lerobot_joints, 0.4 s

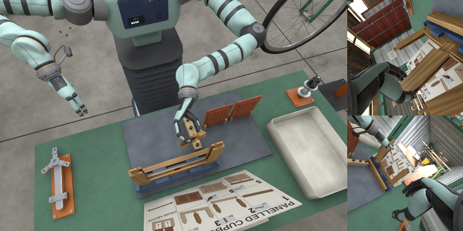R joints 72 112 -64 136 90 -43 49, 416 -298 281, 18 6 -98, 92 34 19, 47, tips 12 10 105, 18 69 105, 4 69 105. L joints 74 39 -71 103 14 -67 31, 612 20 254, 92 27 -27, -31 94 -13, 31, tips 13 -17 104, 18 -60 105, 3 -61 105. Torso joints 289. Base. Camera 815 -98 832, -44 12 -89, 29 96 -2
{"right_j1.pos": 72.3, "right_j2.pos": 111.8, "right_j3.pos": -63.9, "right_j4.pos": 135.8, "right_j5.pos": 90.2, "right_j6.pos": -43.4, "right_j7.pos": 48.9, "right_grip.pos": 58, "right_thumb_x.pos": 12.5, "right_thumb_y.pos": 9.6, "right_thumb_z.pos": 104.5, "right_index_x.pos": 18.1, "right_index_y.pos": 69.0, "right_index_z.pos": 105.3, "right_middle_x.pos": 3.7, "right_middle_y.pos": 69.1, "right_middle_z.pos": 105.5, "left_j1.pos": 74.4, "left_j2.pos": 39.2, "left_j3.pos": -70.6, "left_j4.pos": 103.3, "left_j5.pos": 14.4, "left_j6.pos": -67.0, "left_j7.pos": 30.9, "left_grip.pos": 38, "left_thumb_x.pos": 13.0, "left_thumb_y.pos": -17.4, "left_thumb_z.pos": 104.4, "left_index_x.pos": 18.3, "left_index_y.pos": -60.1, "left_index_z.pos": 105.1, "left_middle_x.pos": 3.2, "left_middle_y.pos": -61.1, "left_middle_z.pos": 105.0, "t1.pos": 289.3, "forward.pos": 0.0, "left.pos": 0.0, "turn_left.pos": 0.0}

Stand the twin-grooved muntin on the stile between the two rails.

{"right_j1.pos": 72.3, "right_j2.pos": 111.8, "right_j3.pos": -63.9, "right_j4.pos": 135.8, "right_j5.pos": 90.2, "right_j6.pos": -43.4, "right_j7.pos": 48.9, "right_grip.pos": 59, "right_thumb_x.pos": 12.5, "right_thumb_y.pos": 9.7, "right_thumb_z.pos": 104.5, "right_index_x.pos": 18.2, "right_index_y.pos": 69.0, "right_index_z.pos": 105.3, "right_middle_x.pos": 3.7, "right_middle_y.pos": 69.2, "right_middle_z.pos": 105.5, "left_j1.pos": 78.2, "left_j2.pos": 32.3, "left_j3.pos": -77.0, "left_j4.pos": 89.7, "left_j5.pos": -3.3, "left_j6.pos": -51.8, "left_j7.pos": 27.0, "left_grip.pos": 20, "left_thumb_x.pos": 15.9, "left_thumb_y.pos": -47.8, "left_thumb_z.pos": 94.0, "left_index_x.pos": 17.3, "left_index_y.pos": -40.2, "left_index_z.pos": 99.0, "left_middle_x.pos": 3.3, "left_middle_y.pos": -50.3, "left_middle_z.pos": 101.8, "t1.pos": 289.6, "forward.pos": 0.0, "left.pos": -0.1, "turn_left.pos": 0.0}
